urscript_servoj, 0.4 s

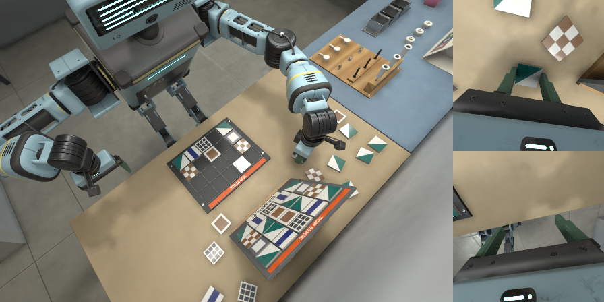R joints 139 86 -88 134 -77 101 -130, 349 -371 89, 0 0 -100, -1 -100 0, 105. L joints 124 16 -90 48 90 -91 44, 688 179 17, 1 0 -100, 21 -98 0, 47. Torso joints 302. Base. Camera 800 -210 774, -36 24 -90, 65 75 -7
servoj([2.4192, 1.5013, -1.5339, 2.3471, -1.3479, 1.7635, -2.2622]) # right
rq_move(13) # right
servoj([2.1728, 0.2796, -1.5638, 0.8340, 1.5662, -1.5807, 0.7688]) # left
rq_move(145) # left
set_torso([0.302])
set_base([0.000, 0.000, 0.0000])

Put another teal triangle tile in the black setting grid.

servoj([2.4223, 1.5013, -1.5312, 2.3467, -1.3445, 1.7666, -2.2619]) # right
servoj([2.2197, 0.2989, -1.5522, 0.9344, 1.5874, -1.6267, 0.8241]) # left
rq_move(157) # left
set_torso([0.301])
